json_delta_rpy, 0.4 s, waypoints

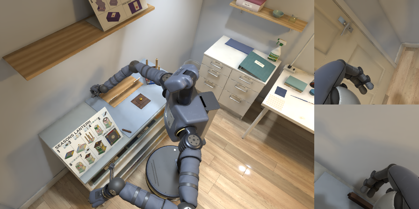R 610 -577 58, 13 -16 -98, 61 -77 20, 30, tips 15 24 124, 24 69 125, 6 69 125, -10 40 67, -21 39 59. L 560 350 318, 0 0 -100, -100 1 0, 25, tips 15 -27 124, 24 -67 125, 7 -67 125, -10 -41 66, -22 -39 59. Base. Camera 374 630 1415, -16 -59 -79, -98 21 4

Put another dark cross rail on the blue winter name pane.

{"right": {"position": {"x": 7.4, "y": -13.7, "z": -27.4}, "rotation": {"roll": 0.0, "pitch": 0.0, "yaw": -0.5}, "thumb": {"thumb_x": 0.2, "thumb_y": -0.1, "thumb_z": 0.0}, "ring": {"ring_x": -0.1, "ring_y": 0.5, "ring_z": -0.3}, "little": {"little_x": 0.2, "little_y": 0.3, "little_z": -0.5}}, "left": {"position": {"x": 0.1, "y": 0.0, "z": 0.0}, "thumb": {"thumb_x": 0.0, "thumb_y": 0.8, "thumb_z": 0.2}, "index": {"index_x": 0.0, "index_y": 0.1, "index_z": 0.0}, "middle": {"middle_x": 0.2, "middle_y": 0.0, "middle_z": 0.0}, "ring": {"ring_x": 0.0, "ring_y": 0.0, "ring_z": 0.2}, "little": {"little_x": 0.3, "little_y": 0.0, "little_z": 0.0}}}
